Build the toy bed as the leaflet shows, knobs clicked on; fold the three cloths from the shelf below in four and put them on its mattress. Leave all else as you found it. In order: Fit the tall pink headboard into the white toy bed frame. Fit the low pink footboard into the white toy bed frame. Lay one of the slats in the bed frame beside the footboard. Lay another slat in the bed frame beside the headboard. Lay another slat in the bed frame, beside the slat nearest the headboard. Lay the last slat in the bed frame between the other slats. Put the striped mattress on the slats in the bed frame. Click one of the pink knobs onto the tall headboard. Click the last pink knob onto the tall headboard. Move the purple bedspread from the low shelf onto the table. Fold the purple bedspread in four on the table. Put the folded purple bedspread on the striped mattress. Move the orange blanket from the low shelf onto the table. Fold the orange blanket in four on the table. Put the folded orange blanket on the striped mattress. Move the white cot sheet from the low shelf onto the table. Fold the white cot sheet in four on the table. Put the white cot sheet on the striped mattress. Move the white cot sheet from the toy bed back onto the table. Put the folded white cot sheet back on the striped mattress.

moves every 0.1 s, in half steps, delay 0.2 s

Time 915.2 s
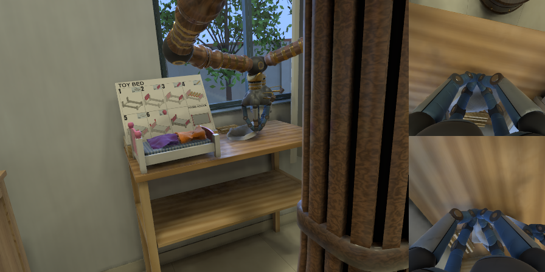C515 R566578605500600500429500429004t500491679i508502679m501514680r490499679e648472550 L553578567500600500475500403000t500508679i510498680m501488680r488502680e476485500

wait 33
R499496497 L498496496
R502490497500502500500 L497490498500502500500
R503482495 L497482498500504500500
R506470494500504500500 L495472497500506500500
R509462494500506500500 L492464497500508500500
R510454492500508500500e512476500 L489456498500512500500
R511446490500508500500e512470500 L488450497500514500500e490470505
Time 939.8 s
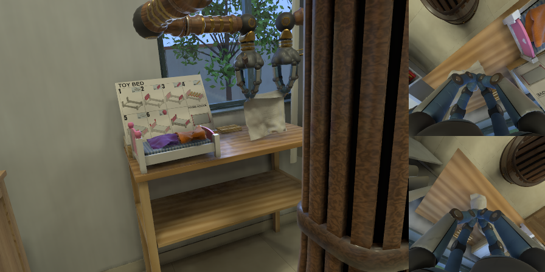C515 R587537567500600499406500466004t500491679i508502679m501514680r490499679e684443536 L543537551500600499413500451000t500508679i510498679m501488680r488502680e455462495

R487526532 L487524532e513510506
R487526532 L485526531
R487524532 L485526531
R487524532 L487526532
R486522534e474516514 L486522534
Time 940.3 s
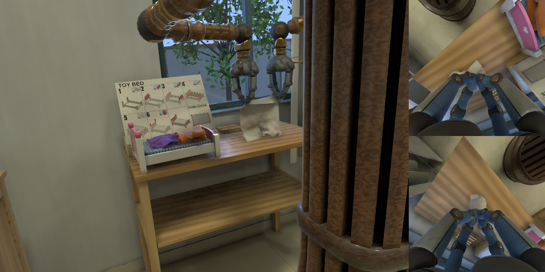C515 R584543576500600499406500466004t500491679i508502679m501514680r490499679e678449540 L540543560500600499413500451000t500508679i510498679m501488680r488502680e458465496

R486522534e470514517 L486522534
R486520534 L486522534
R485520535 L485520535
R485520535 L485520535
R485518535 L486520534e524506511
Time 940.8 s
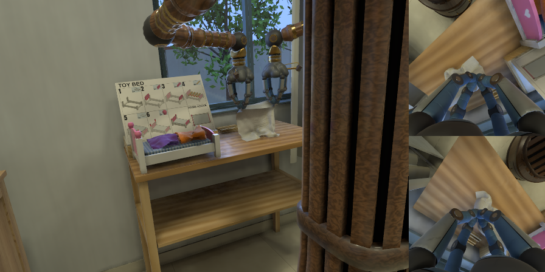C515 R580550586500600499406500466004t500491679i508502679m501514680r490499679e672454543 L536551570500600499413500451000t500508679i510498679m501488680r488502680e462469498

R486520534 L486520534
R486520534e465516513 L485518535
R486518536 L485518535
R485518535 L485520535
R486520534 L485520535
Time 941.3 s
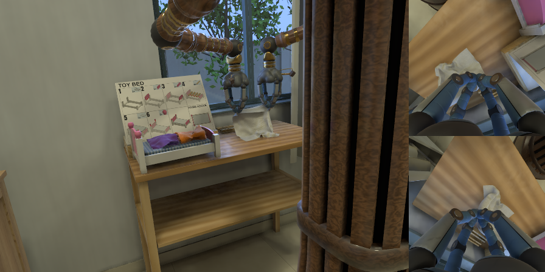C515 R576557598500600499406500466004t500491679i508502679m501514680r490499679e664459547 L532557582500600499413500451000t500508679i510498679m501488680r488502680e467471500

R486520534 L486520534
R488516530 L489516529
R489512524 L490512522
R492508516e475508505 L490508515
R494504510 L494506510
